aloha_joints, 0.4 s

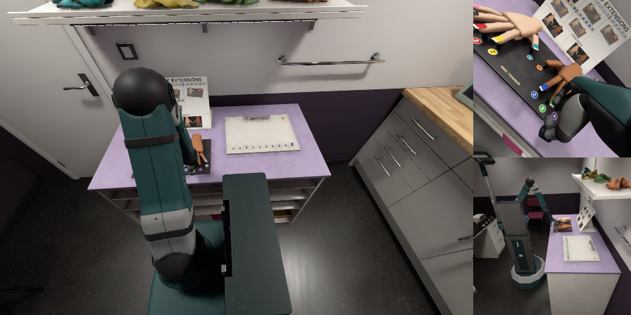R joints 84 30 134 -14 0, 118 -423 46, -1 11 -99, 9 -99 -11, 16, tips 17 25 107, 18 66 106, 7 44 74. Torso joints 656. Base. Head -94 52. Camera -66 99 781, -4 -62 -78, -100 7 0
[1.470, 0.522, 2.331, -0.242, 0.007, 0.16, 0.017, 0.025, 0.107, 0.018, 0.066, 0.106, 0.007, 0.044, 0.074, 0.656, 0.000, 0.000, 0.000, -1.637, 0.901]

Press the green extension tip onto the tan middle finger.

[1.473, 0.436, 2.335, -0.134, 0.001, 0.20, 0.016, 0.025, 0.107, 0.016, 0.072, 0.110, 0.007, 0.044, 0.074, 0.656, 0.000, 0.000, 0.000, -1.636, 0.901]
